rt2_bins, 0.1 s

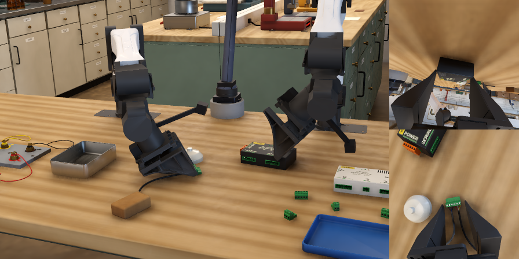R 449 42 15, -23 39 -89, 88 47 -2, 46. L 349 233 34, -13 -67 -73, 98 -19 0, 75. Camera 1512 430 479, -89 -32 -32, -32 95 -4

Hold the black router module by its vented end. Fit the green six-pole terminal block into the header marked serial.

0 128 128 128 128 128 128 99 128 128 128 128 128 128 1
